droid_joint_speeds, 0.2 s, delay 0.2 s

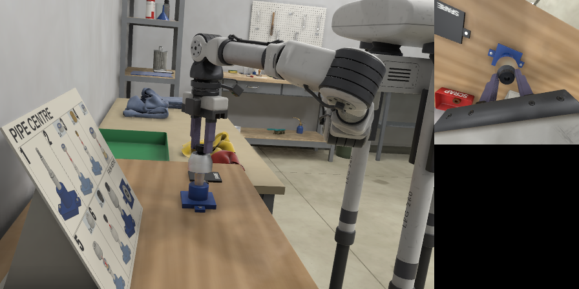R joints -70 109 73 126 -116 -92 -93, 596 13 140, -1 0 -100, -56 83 1, 36. Torso joints 609. Base. Camera 728 1038 386, -16 -96 -23, -99 14 8

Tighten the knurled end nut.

[-0.01, -0.03, -0.03, 0.00, 0.01, -0.01, -1.77, 0.67, -0.004, 0.000, 0.000, 0.00]
